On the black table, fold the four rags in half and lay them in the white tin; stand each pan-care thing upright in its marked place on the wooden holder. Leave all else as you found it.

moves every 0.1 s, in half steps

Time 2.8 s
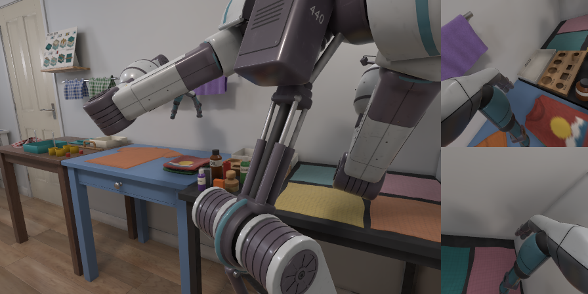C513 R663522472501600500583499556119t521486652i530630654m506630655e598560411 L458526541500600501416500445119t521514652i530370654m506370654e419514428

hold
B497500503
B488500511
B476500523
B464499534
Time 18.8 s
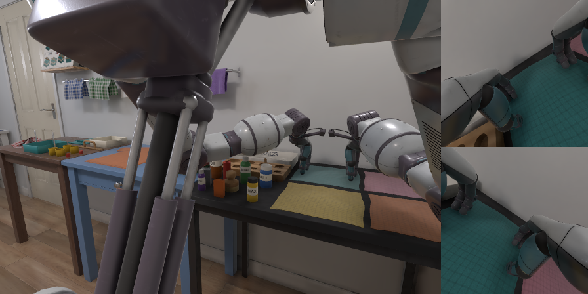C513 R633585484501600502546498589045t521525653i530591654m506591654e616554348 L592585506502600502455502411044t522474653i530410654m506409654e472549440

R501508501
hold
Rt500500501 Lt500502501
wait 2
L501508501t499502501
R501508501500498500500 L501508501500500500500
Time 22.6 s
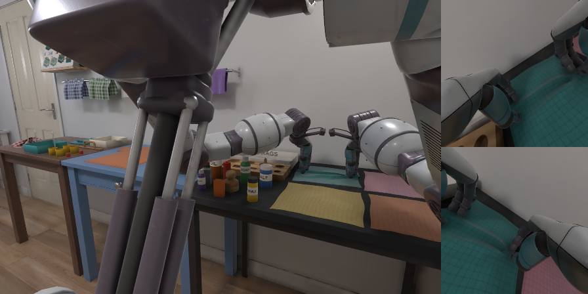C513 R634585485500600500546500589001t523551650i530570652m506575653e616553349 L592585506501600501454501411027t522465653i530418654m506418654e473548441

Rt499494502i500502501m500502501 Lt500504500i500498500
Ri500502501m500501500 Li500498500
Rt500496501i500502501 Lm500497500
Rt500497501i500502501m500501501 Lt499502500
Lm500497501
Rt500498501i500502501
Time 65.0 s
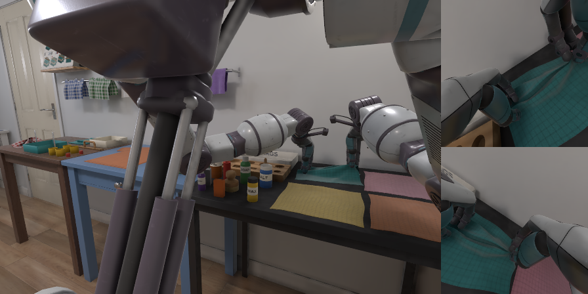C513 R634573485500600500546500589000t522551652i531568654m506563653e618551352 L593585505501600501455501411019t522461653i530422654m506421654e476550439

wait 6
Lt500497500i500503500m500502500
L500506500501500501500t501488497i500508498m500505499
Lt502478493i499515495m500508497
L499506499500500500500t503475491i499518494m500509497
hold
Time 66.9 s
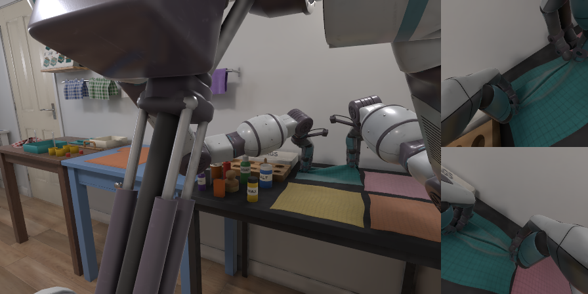C513 R634573485500600500546500589000t522551652i531568654m506563653e618551352 L593585505501600502455502411000t523447650i530430653m506433652e475550438

L500506500
Lt502481492i499517494m500505498
Lt502480492i499517494
hold
L500500500t502479491i499518493m500505498
Li499518493
L501498501
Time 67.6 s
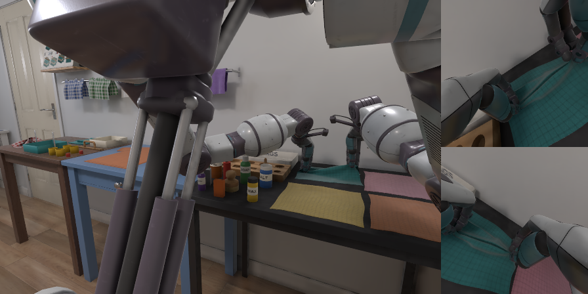C513 R634573485500600500546500589000t522551652i531568654m506563653e618551352 L593585505501600501455502411000t522448651i529430654m506435652e475550438

L499490501t502478491m501505498
L499482501i500519492
L499476501500502500500
L499472501t502477490m500505498
L499472501499500501500
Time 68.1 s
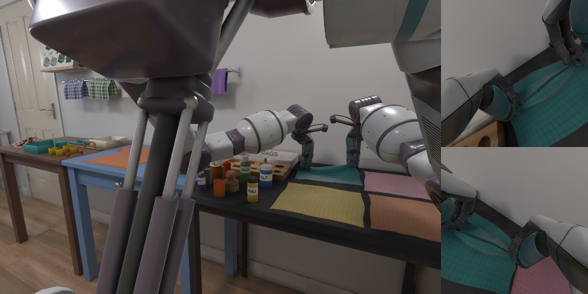C513 R634573485500600500546500589000t522551652i531568654m506563653e618551352 L593580505501600501454502411000t522447651i532433654m506435652e475549440

L499474501m500506498
L500478500i497517493
L500482500
L500486500m501506497
L500490500t503477490i498518493
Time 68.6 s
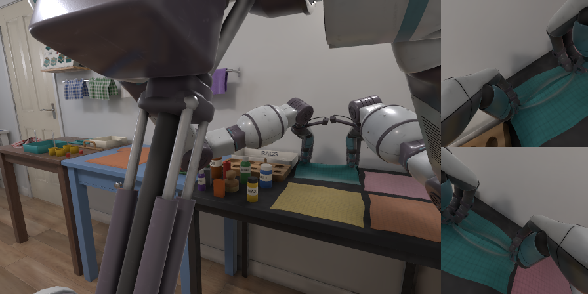C513 R634573485500600500546500589000t522551652i531568654m506563653e618551352 L593574505500600501455501411000t521447651i531433654m506436653e476547441

hold
Li498518492
Lm500507497
hold
Lt504477490
Li500519492
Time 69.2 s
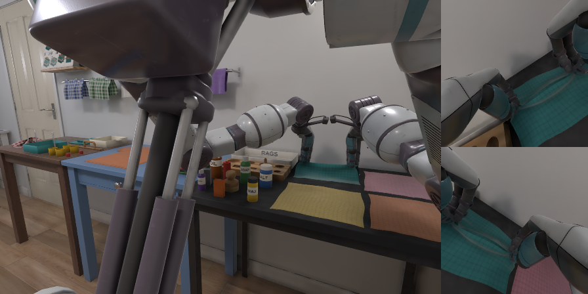C513 R634573485500600500546500589000t522551652i531568654m506563653e618551352 L593574505500600501454501411000t520446651i529433655m505436653e476547441

hold
R500496500 L500496500
R500490500 L501488501t504476490m501507496
R500480500501500499500 L501478501
R501472501 L500472500501500499500m501508496
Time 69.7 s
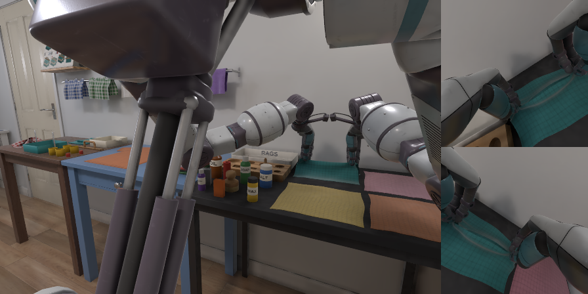C513 R634570485501600500546499589000t522551652i531568654m506563653e619550352 L593571506500600501454501411000t521445651i532435654m505435654e477546442

R501464501504500499500 L499464501i497517492
R501456501 L500456503501500499500e499484516
R500454500503500500500 L501450504503500497500t505479490i498518492
R501450501504500499500 L500452503504500499500m501506497
R500464500 L499464501
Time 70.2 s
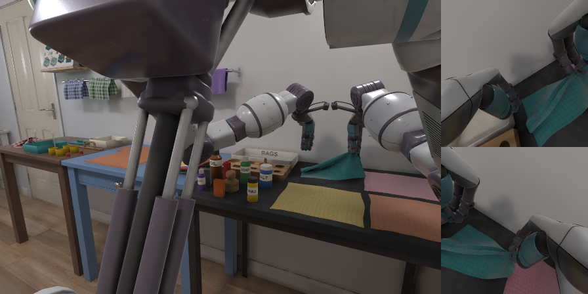C513 R634558486502600504546495589000t522551652i531568654m506563653e621548353 L593559506502600504454504411000t520443651i533436654m506438653e477543445

R501482501 L500480500
Li496517492
hold
Lt504484493i496514494m501505498
Lt502491496i497508496m500502499
Lt501498499i498504499m500499501
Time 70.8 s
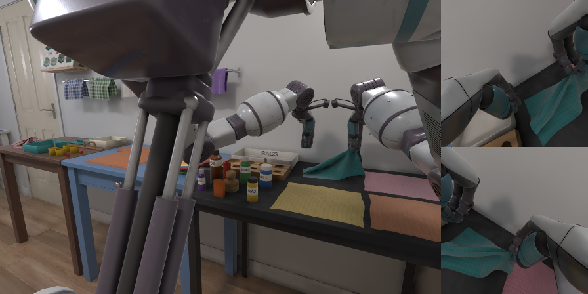C513 R634557486502600504546495589000t522551652i531568654m506563653e621547354 L593558506502600504454504411000t520443651i532435654m506438653e477542445

Lt500505501i499500500m499497501
Li499500500
Lt500504500
hold
Lt501501500
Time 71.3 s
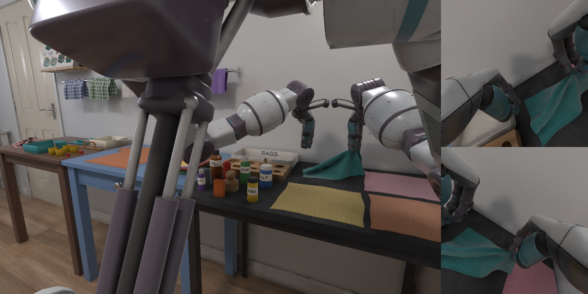C513 R634557486502600504546495589000t522551652i531568654m506563653e621547354 L593558506502600504454504411000t519448651i531434655m505435654e477542445

hold
L503504503t501502500i500498500m500499500
L507510507t501507501i501494501m500494501
L511518511499500501500t501511501i501490501m501491500
L516524516i500491500m501492500
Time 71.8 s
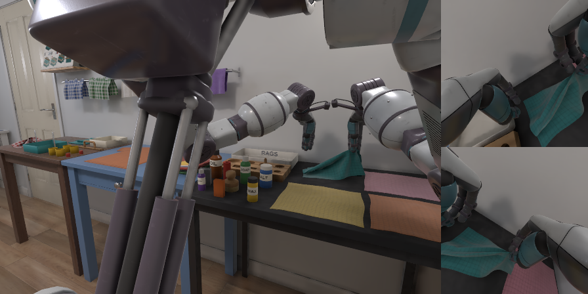C513 R634557486502600504546495589000t522551652i531568654m506563653e621547354 L594560507501600503454503411006t520455652i532429655m505429655e479542445

L520532517497500500500t500505501i499495500
L521540518496500501500
L520546514i499500500
L518550507t501499500i499501499
L516554499
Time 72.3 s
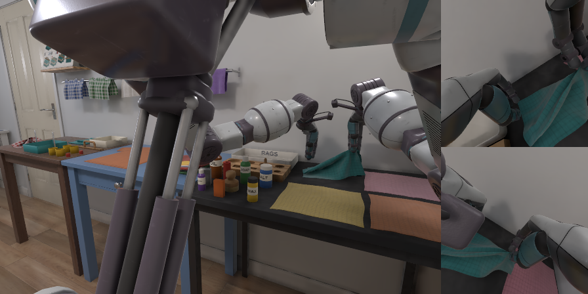C513 R634558486502600504546495589000t522551652i531568654m506563653e621547354 L600572511500600500454500411015t521460653i530425654m506425654e484542444

L513552496
L510548496
L510540496
L507530496e501504496
L506522497
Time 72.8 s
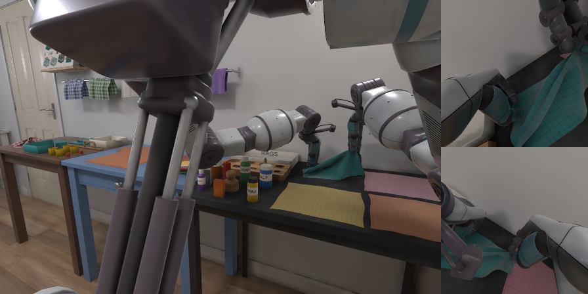C513 R634557486502600504546495589000t522551652i531568654m506563653e621547354 L602583510500600501454501411014t521459653i530425654m506425654e486545441

L501512499
hold
hold
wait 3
L500502500
L500504500
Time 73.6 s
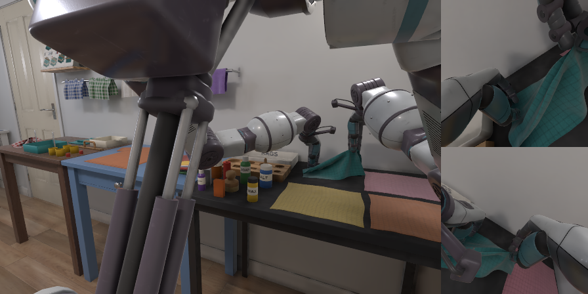C513 R634557486502600504546495589000t522551652i531568654m506563653e621547354 L603584510500600501454501411014t521459653i530425654m506425654e485545440

L500504500
L500504500
L500504500
L500506500
L500506500t500499500
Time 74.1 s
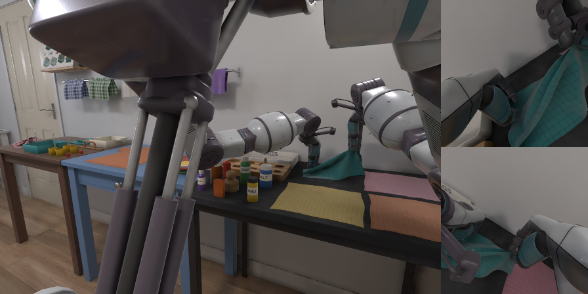C513 R634557486502600504546495589000t522551652i531568654m506563653e621547354 L603585510500600501454501411014t521459653i530425654m506425654e485545440

Lt501496499i500502499m500502499
Lt501493498i500503499
hold
Li500502500m500501500
hold
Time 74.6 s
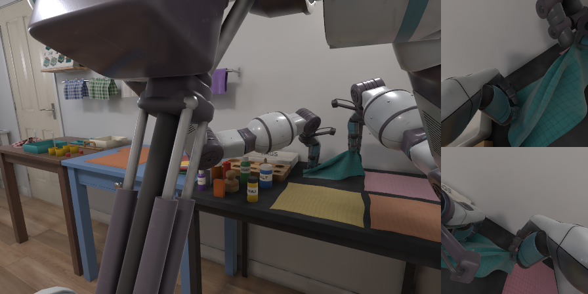C513 R634558486502600504546495589000t522551652i531568654m506563653e621547354 L603585510500600501454501411006t522454651i530428653m506427653e485545440

hold
hold
L501504504t500501500i500499500
L504504513t500502501
L507504518i500498501
L507504518
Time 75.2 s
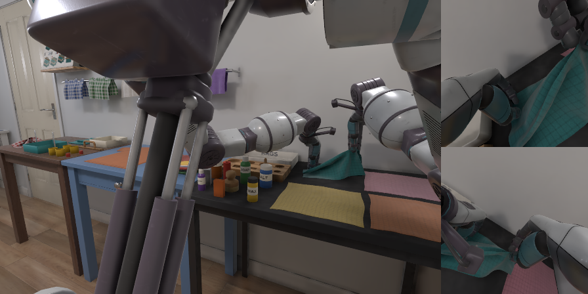C513 R634557485502600504546495589000t522551652i531568654m506563653e621547354 L604585512500600501454501411009t522457652i530428653m506428653e487544440

L507506518t500499500
L506506520t500499500i500499500
L507506521m500499501
L507506521t500498500
L507506521i500499501
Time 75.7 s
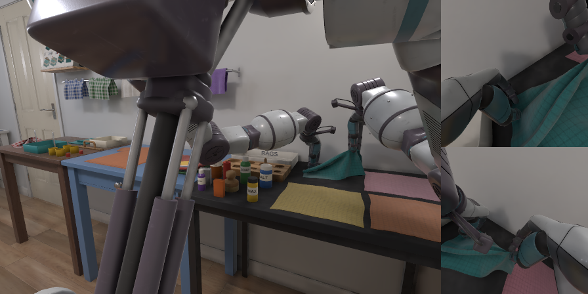C513 R634557485502600504546495589000t522551652i531568654m506563653e621547354 L605585516500600501454501411014t521461653i530427654m506427654e490541442

L506506520
L506506520
L506506520m500501500
L507506521
L507506521
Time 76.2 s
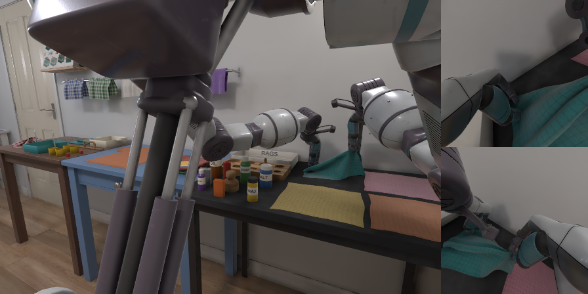C513 R634557486502600504546495589000t522551652i531568654m506563653e621547354 L607584521500600500454501411014t521461654i530426655m506427654e494538443

L506506520
L507506518
L507506518
L506506520
L506506520
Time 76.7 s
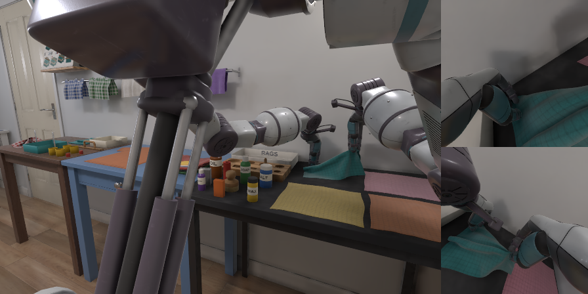C513 R634557486502600504546495589000t522551652i531568654m506564653e621547354 L609584525500600500454501411014t522461654i530426655m506427654e497535444

L506506520
L504506516
hold
hold
hold
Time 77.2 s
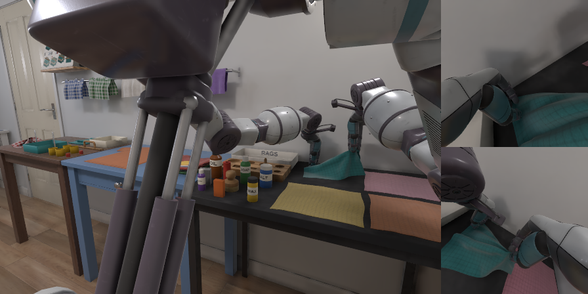C513 R634557486502600504546495589000t522551652i531568654m506564653e621547354 L610584528500600500454501411014t522462654i530426655m506427654e499533445

hold
hold
hold
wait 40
L500504506507500496500
L500504508513500493500
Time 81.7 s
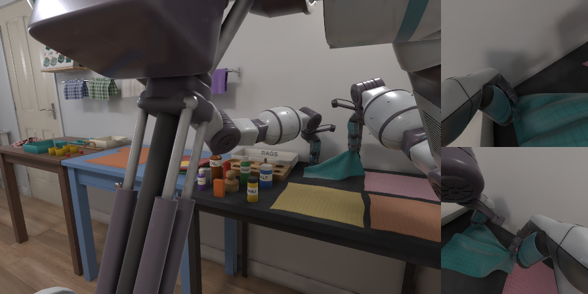C513 R634557486502600504546495589000t522551652i531568654m506564653e621547354 L611584528501600502454503411014t522461654i530426655m506427654e499534444

L500504508516498493500t499497499m500498500
L501506510514498494500t499499499i500499500m500497500
L500502500499500501500t499499499
Lt499498500
hold
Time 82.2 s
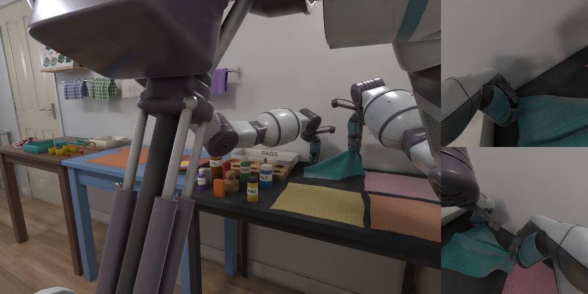C513 R634557486502600504546495589000t522551652i531568654m506564653e621547354 L611584529503600507455508411014t521459653i530425655m506425654e498535444

hold
hold
Lt501500500
hold
L500500500501500499500t500505500i500496500m500497500
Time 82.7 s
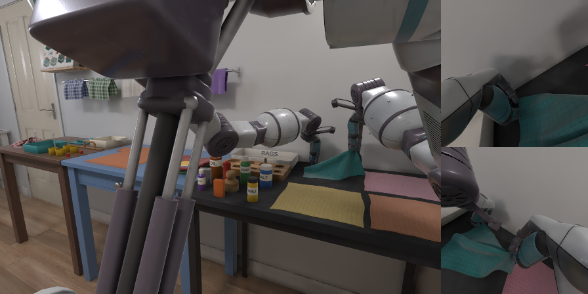C513 R634557486502600504546495589000t522551652i531568654m506564653e621547354 L611584529503600507455507411013t521459653i530425655m506425654e497535444

L501496501503500497500t500508500i500494500m500494500
L501494501507500496500t500509500
L500490503510500496500t500505500i500497500
L499488501511500494500t500501500
L503480503513500493500t500498500
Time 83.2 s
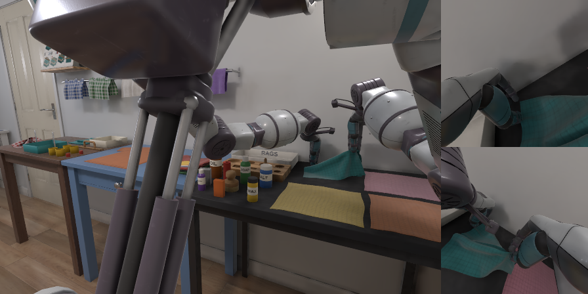C513 R634557486502600504546495589000t522551652i531568654m506564653e621547354 L611582530507599513455515412028t521467653i530419655m506419654e495538443

L501478499513500493500
L500472497511500494500
L494472486
L487476473496500501500
L483484463489500506500
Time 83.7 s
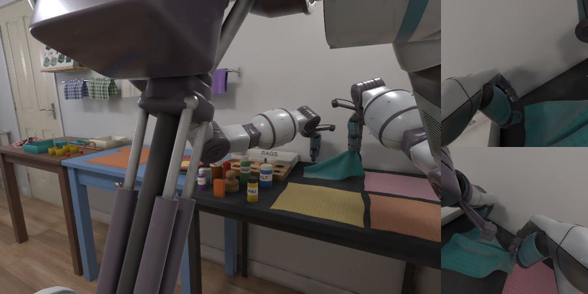C513 R634557486502600504546495589000t522551652i531568654m506564653e621547354 L610575527510598519456522413026t521465653i530419655m506419654e490541442

L483490460486500508500
L484494459484500510500e493498504
L484496462483500508500
L487496470484500507500
L487500476487500507500
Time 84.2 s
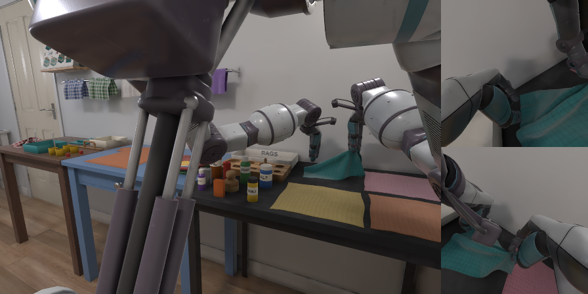C513 R634557486502600504546495589000t522551652i531568654m506564653e621547354 L606573517504600507455508411026t521465653i530419655m506419654e488541443

L493500482492502506500
L496500487493502504500
L496500493494500503500
hold
hold
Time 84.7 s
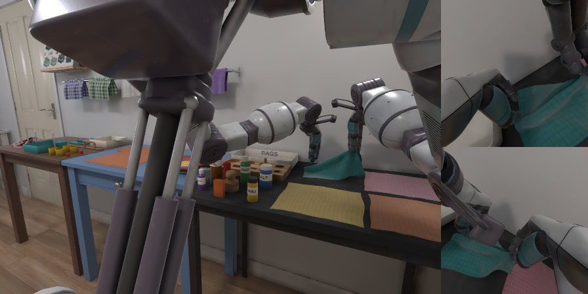C513 R634557486502600504546495589000t522551652i531568654m506564653e621547354 L604573514501600502454502411026t521465653i530419655m506419654e488541443

hold
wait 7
R500502500 L497500494
R500504500 L494500486500502500500
R501506501 L490500476500504500500
R501508501 L486500469500504500500
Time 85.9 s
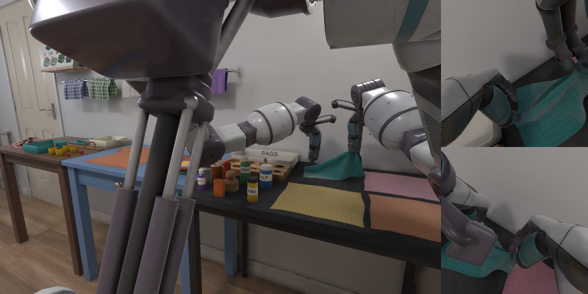C513 R634558486502600504546495589000t522551652i531568654m506564653e621547354 L603573510501600502453502412026t521465653i530419655m506419654e486543442

R500510503 L483502460499506501500
R500512503 L482504453499506501500
R500512503 L480504452499506501500
R501514501 L479508453e467520490
R501514501 L482520459
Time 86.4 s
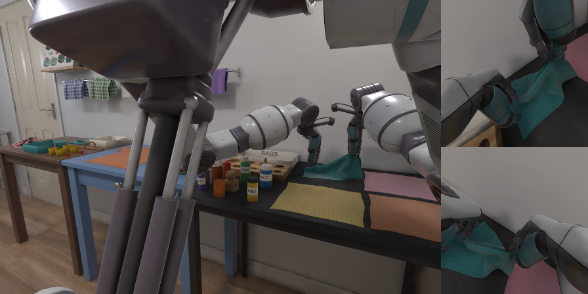C513 R635562486502600504546495589000t522551652i531568654m506564653e620548354 L598574498501600501449502414026t521465653i530419655m506419654e479549439

R501512501499500501500 L486532466
R500512503 L490536476
R500510503 L493532487500502500500
R501508501 L496528493
R501504501 L499520496
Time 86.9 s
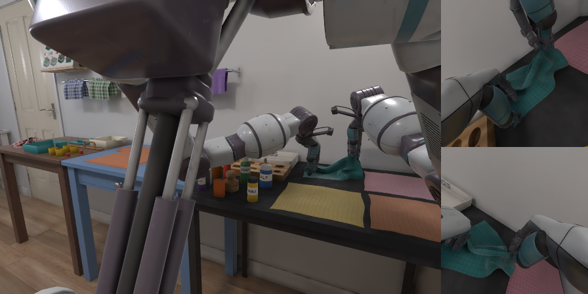C513 R635564487501600503546496589000t522551652i531568654m506564653e620549354 L595582494500600501448501414026t521465653i530419655m506419654e474553435

L501510499
R500502500
L500502500
hold
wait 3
R501500499
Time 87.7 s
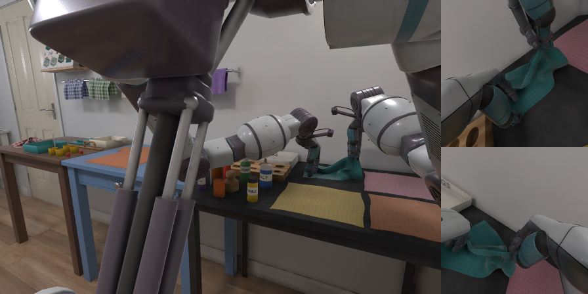C513 R635564487501600503546496589000t522551652i531568654m506564653e619549354 L595584493501600501448501414026t521465653i530419655m506419654e474554434

hold
hold
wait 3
L500502500
L500504500
L500506500
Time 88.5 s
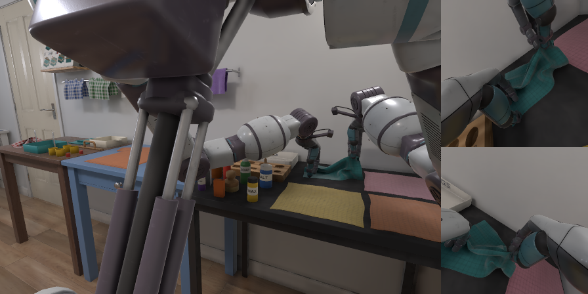C513 R635564487501600503546496589000t522551652i531568654m506564653e620549354 L595584493501600501448501414026t521465653i530419655m506419654e474554434

L500506500
hold
L500506500
R500500500
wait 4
L497506494t501500500
L493504490
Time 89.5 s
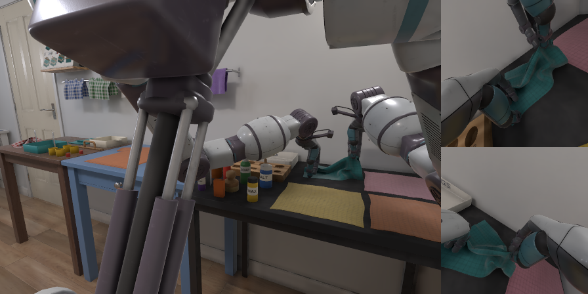C513 R635564487501600503546496589000t522551652i531568654m506564653e620549353 L595585493501600501448501414024t521463653i530418655m506419654e474554434

L492504486
L490504484t501502501
L490504484t500502500
L490504487t500503500
L492504486t500504501i500502500
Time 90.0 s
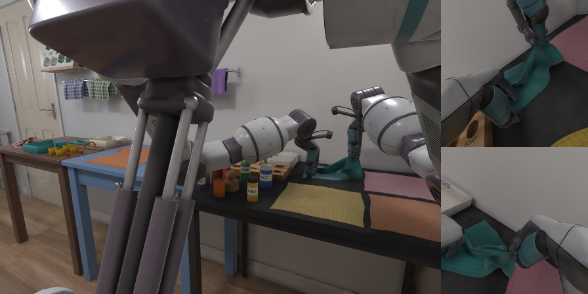C513 R635564487501600503546496589000t522551652i531568654m506564653e620549354 L593585489501600501448501414026t522464653i530418655m506418655e472556432

L492506486t500504501
L492506486m500501500
L490506487t499505501i500501499
L493506490
Li500499500
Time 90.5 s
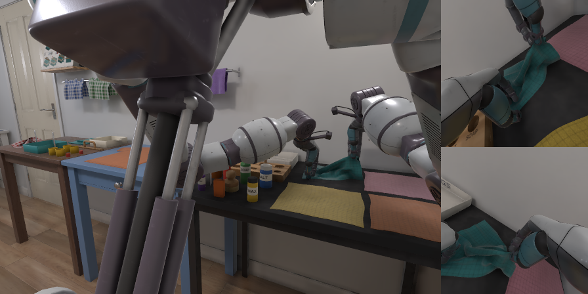C513 R635564487501600503546496589000t522551652i531568654m506564653e620549354 L591585486501600501448502414024t522463653i530420654m506418655e470557431

Lt499506501m500501500
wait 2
Lt499506501
L500500500t499507501i500499500
L499496501t499507501
L497490500t499506501
L497480503t500499500m500499500
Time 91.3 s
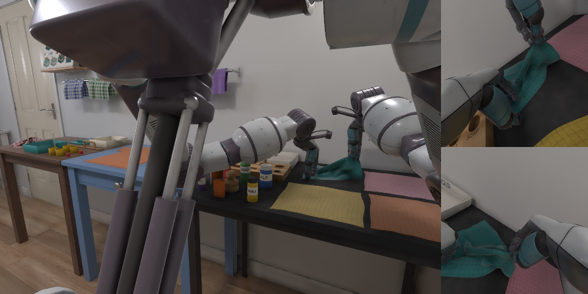C513 R635564487501600503546496589000t522551652i531568654m506564653e620549354 L591584486501600501448501414031t521470654i530418655m506419655e470557431

L500472506500502500500t501496499
L508472517500504500500t501495499
L517478531500506500500
L523488540499506501500
L524494544
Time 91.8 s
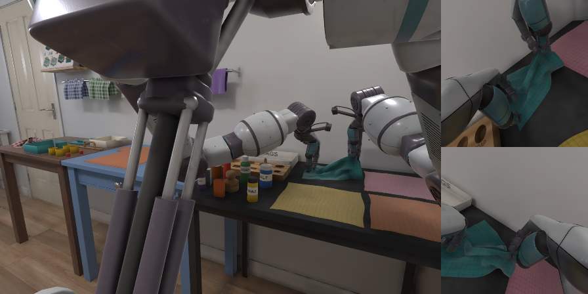C513 R635564487501600503546496589000t522551652i531568654m506564653e620549354 L594578492500600501445501416028t521467653i530418655m506418655e473553436

L525498542500504500500
L524498541
L523500537501502499500
L518500530
L514500523e510486513
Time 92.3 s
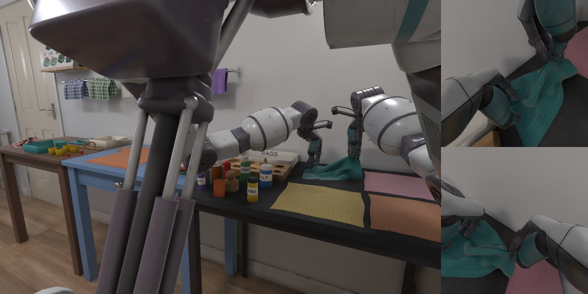C513 R635564487501600503546496589000t522551652i531568654m506564653e620549354 L600578502500600500444500417028t521467653i530418655m506418655e480548439

L508500517501502499500e506488511
L504498510
L501500501
hold
hold
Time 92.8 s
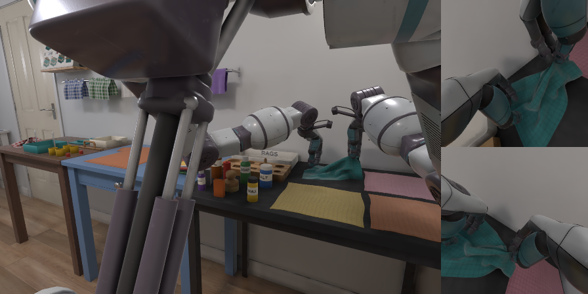C513 R635564487501600503546496589000t522551652i531568654m506564653e620549354 L601577505500600501443501418028t521467653i530418655m506418655e481546440

hold
hold
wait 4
L504512501
L510524504
L511532506
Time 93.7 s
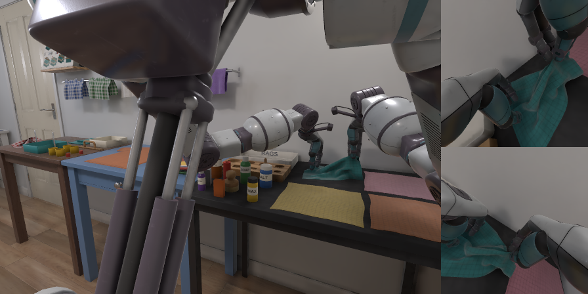C513 R635564487501600503546496589000t522551652i531568654m506564653e620549354 L602581505500600501443501418028t521467653i530418655m506418655e482547440

L511528506
L506518503
L501506501
hold
hold
hold
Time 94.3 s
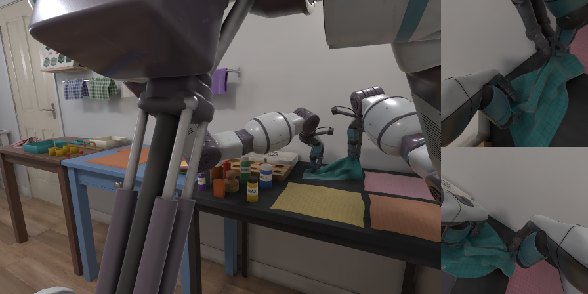C513 R635564487501600503546496589000t522551652i531568654m506564653e620549354 L603584506500600501443501418028t521467653i530418655m506418655e483547439

hold
L500502500
L500504500
L500506500
hold
L500504500
L500506500
hold
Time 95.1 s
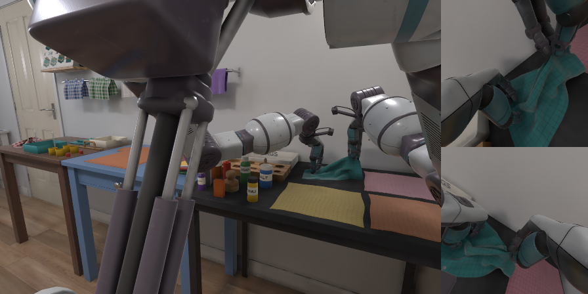C513 R635564487501600503546496589000t522551652i531568654m506564653e620549354 L603585506500600501443501418028t521466653i530418655m506418655e483547439

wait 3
L500504500t500497500i500504500m500504500
Lt500496500i500505500m500505500
Lt500495500i500505500m500505500
L500504500t500495500i500506500m500506500
Lt500494500i500505500m500505500
